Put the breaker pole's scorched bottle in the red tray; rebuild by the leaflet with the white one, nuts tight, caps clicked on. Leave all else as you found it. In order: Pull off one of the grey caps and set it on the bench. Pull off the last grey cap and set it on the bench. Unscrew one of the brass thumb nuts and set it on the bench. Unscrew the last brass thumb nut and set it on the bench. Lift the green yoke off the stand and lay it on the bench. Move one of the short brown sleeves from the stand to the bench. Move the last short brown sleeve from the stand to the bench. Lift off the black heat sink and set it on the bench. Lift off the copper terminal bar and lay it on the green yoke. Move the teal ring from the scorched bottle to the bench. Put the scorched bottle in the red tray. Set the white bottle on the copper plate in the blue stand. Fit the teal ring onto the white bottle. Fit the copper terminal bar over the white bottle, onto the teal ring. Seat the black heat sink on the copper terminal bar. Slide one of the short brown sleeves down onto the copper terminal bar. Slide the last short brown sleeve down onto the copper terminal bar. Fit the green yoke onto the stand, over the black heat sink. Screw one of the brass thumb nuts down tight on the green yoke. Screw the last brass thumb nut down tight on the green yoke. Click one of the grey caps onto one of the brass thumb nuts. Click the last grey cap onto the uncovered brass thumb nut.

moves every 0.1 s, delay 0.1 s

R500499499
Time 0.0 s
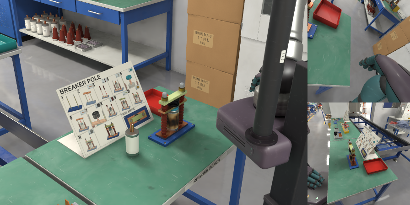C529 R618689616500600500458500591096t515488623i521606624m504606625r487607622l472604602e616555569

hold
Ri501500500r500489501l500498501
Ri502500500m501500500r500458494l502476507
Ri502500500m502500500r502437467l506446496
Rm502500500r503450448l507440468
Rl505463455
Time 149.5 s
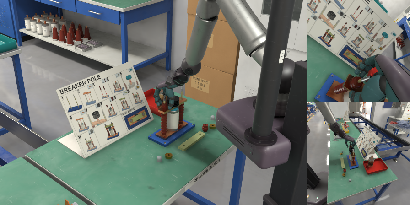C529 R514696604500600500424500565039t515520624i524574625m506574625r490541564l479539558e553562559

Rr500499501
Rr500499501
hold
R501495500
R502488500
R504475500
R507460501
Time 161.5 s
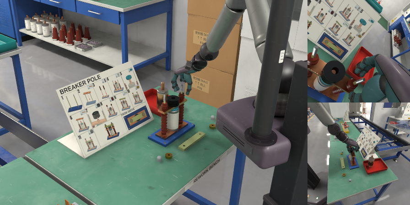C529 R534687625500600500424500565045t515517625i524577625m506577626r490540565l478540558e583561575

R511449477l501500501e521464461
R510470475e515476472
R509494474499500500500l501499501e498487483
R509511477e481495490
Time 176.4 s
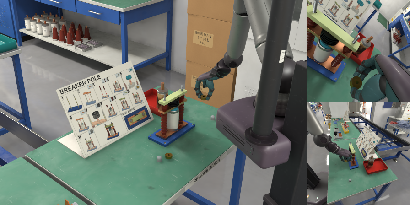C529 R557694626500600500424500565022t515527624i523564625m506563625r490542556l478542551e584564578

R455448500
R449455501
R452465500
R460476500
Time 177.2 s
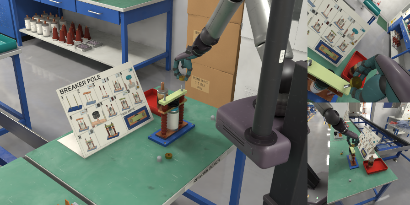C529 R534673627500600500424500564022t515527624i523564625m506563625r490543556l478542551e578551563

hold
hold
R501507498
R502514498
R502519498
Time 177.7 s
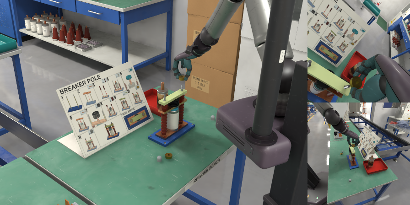C529 R534674627500600500424500564022t515527624i523564625m506563625r490543556l478542551e578551563

R502518499
R501516499
R501514499t501512497m500495499
R501514499t500510497i499494498m500497499
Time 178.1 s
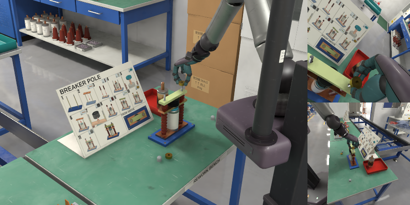C529 R534680627500600500424500564022t515527624i523564625m506563625r490543556l478542551e578555567

R501513499t500507498i500495499
R501511499t500503499i500498499m500499499
R501507499t500499500i500501500m500501500
Rt500497500i500503500m500503500
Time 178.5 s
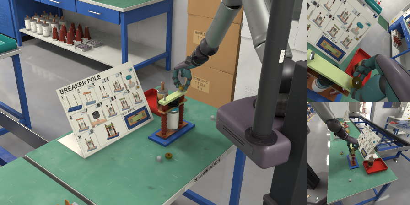C529 R534684627500600500424500564024t515526624i524565625m506564625r490543556l478542551e577557570

Rt500496500i500505500m500505500
Rt501496500i500506500m500506500r500498504l500499504
Rt500498500r500499503l500499503
Rr500498507l501498506
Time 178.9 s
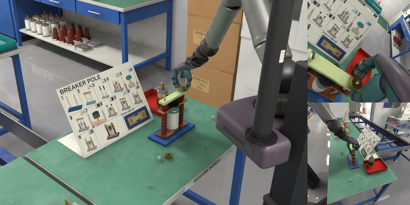C529 R534685626500600500424500564034t515522624i524571625m506570625r490542558l478541553e577558570

Rr500499504l501499503
Rr500500504l500500503
Rr500500502l500500502
R502500499m501501500r500499503
Rr500500502
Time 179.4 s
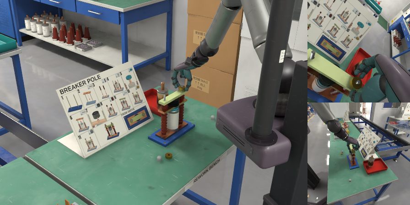C529 R534685626500600500424500564035t515521624i524572625m506571625r490541564l478540558e577558570

Rr500500502l501500501
Rr500500501
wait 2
R494499499
R487499499
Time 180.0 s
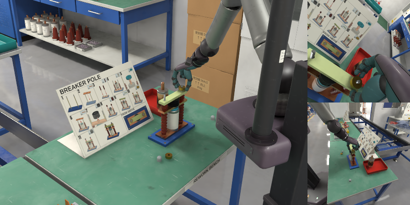C529 R534685626500600500424500565036t515521624i524572625m507572625r490540566l479539559e577558570

R480499499
R481499497
R497499482
R516499469t501505500
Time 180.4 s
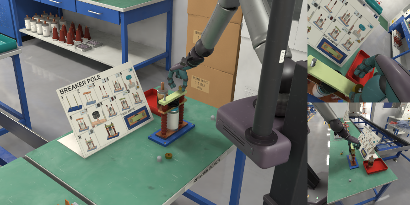C529 R528685625500600500424500564038t515519624i524572625m507572625r490540566l479539559e574558570

R523499478
R518499498t500501500
R516500519
R522501529m499498500
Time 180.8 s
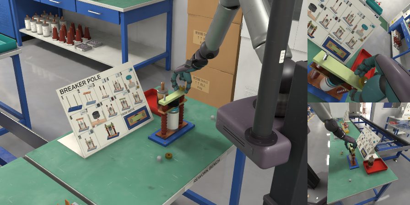C529 R533685620500600500423499564036t515522624i524572625m507574625r490540566l479539559e574556567

R530500526
R528500518m498495499
R504500518
R478500521i499493499
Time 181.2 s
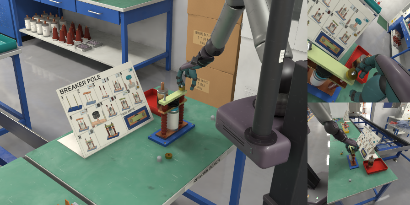C529 R540685628500600500423500564038t515522624i524577626m506572625r490540566l479539559e580557571

R472500512i499494499m501500500
R481500497i500499500
R490499483
R489498478
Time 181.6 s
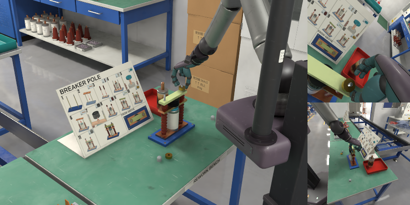C529 R534686631500600500424500565034t513522624i524571625m507571625r490540566l479539559e578560573

R482499482
R479500486t505502500
R495500477t506505500
R515499469t505507500
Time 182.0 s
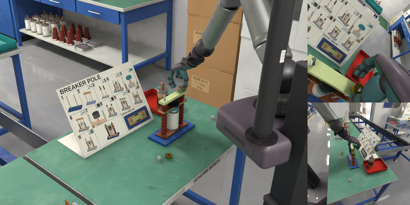C529 R529685626500600500424500564040t514517625i524571625m507571625r490540566l479539559e576559571

R523499478
R518498498t499501500
R517500519t498499500
R522501529m499499500e520507516
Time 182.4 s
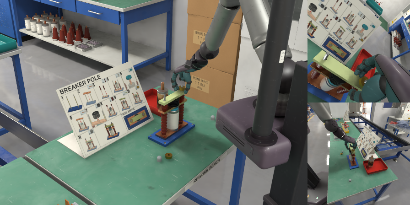C529 R533685620499600500423499564035t516523624i524571625m507573626r490540566l479539559e574556567

R530500527
R528500518m498495499
R504500519
R478500520i499493499m500499500
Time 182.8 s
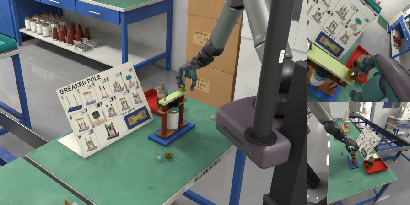C529 R540685628500600500423500564038t515522624i525577626m506572625r490540566l479539559e580558571

R472500512i499494499m501500500
R481500496i500499500
R490499483i500501500
R489498478
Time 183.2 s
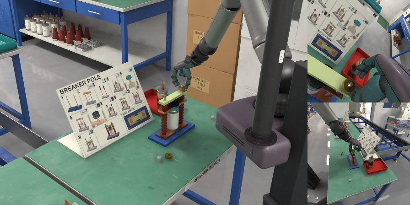C529 R534686631500600500424500565035t513522624i524571625m507571625r490540566l479539559e577560573

R481499483
R479500486t505502500
R495500478t506505500
R515499468t505508499
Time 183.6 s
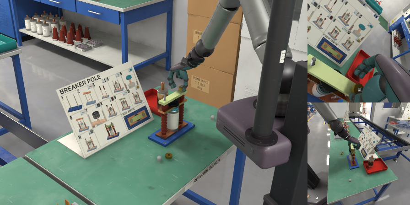C529 R529686626500600500424500564040t514517625i524572625m507571625r490540566l479539559e575559571

R523499478t501504499
R519498498t499500500
R516500519t498499500
R522501529
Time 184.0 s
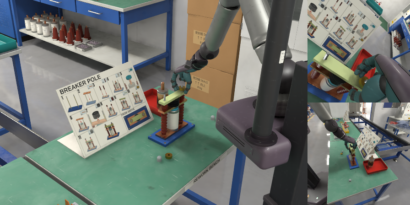C529 R533685621499600500423499564036t516522624i524572625m508574626r490540566l479539559e575557568

R530500527m498497499
R528500519m498495499
R505500519
R478500520i499493499
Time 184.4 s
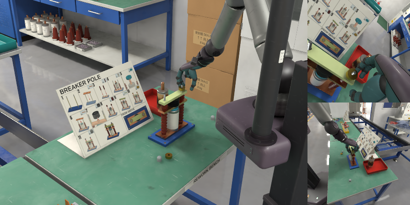C529 R540686628500600500423500564037t515522624i524577626m506571625r490540566l479539559e580558571

R472500511i499494500m501501500
R481500497i500499500
R489499483
R489498478
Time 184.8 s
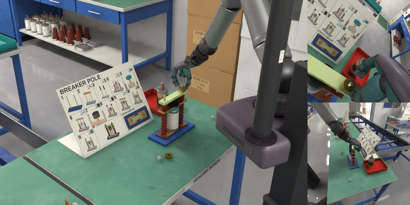C529 R534686631500600500424500565034t513522624i524571625m507572625r490540566l479539559e578560573

R482499482i500501500
R479500486t505502500
R495500478t506504500
R515499469t505507500
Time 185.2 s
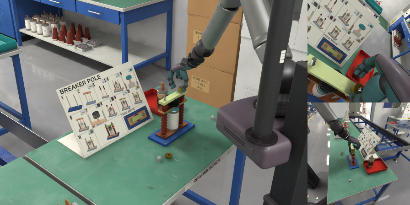C529 R529686626500600500424500564040t514517624i524572625m507572625r490540566l479539559e576559571

R523499478t501504500
R518498498t499501500
R517500519t498499500
R522501529m499498500
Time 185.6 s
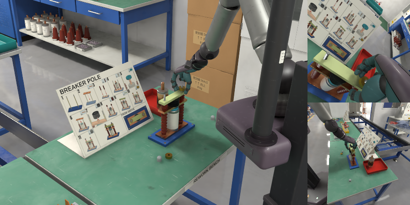C529 R533686620500600500423499564035t516523624i524572625m507574625r490540566l479539559e574556567

R530500527
R528500518m498494499
R505500519m499498499
R478500521i499493500
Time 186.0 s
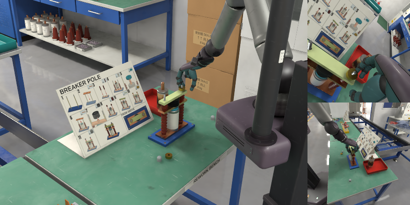C529 R540686628500600500423500564037t515522624i524577626m506571625r490540566l479539559e581558572

R471500512i499494500m501501500
R480500496i500499500
R490499483
R489498478
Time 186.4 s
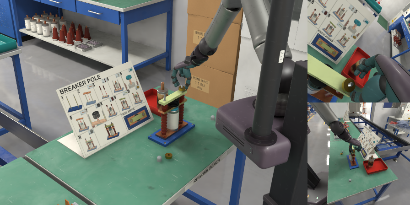C529 R533686631500600500424500565035t513522624i523571625m507572625r490540566l479539559e579560574

R482499483i500501500
R479500486t505502500
R495500477t506505500
R515499468t505508499
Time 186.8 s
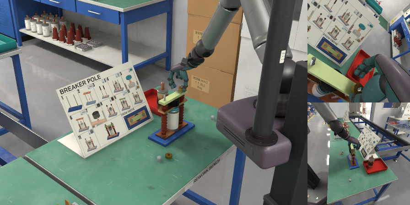C529 R529686626500600500424500564041t514516625i524572625m507572625r490540566l479539559e576559571

R523499478t501504500
R517498498t499500500
R508500517t498499500
R505500525m499499500
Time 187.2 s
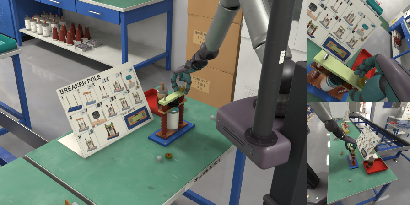C529 R533686620500600500423499564035t516522624i524572625m507573625r490540566l479539559e574556567

R505500521
Rm499498500
R502499503
hold
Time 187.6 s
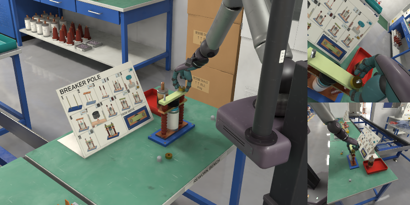C529 R534686626500600500423500564035t515522624i524572625m506572625r490540566l479539559e578558571

hold
hold
R494500500
R486500499
R479500499
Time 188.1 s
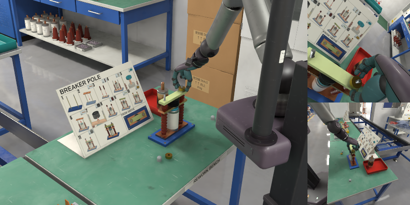C529 R534686627500600500424500565035t515522624i524572625m506572625r490540566l479539559e578558571

R480499496
R497499481
R516499469t501506500
R522499478
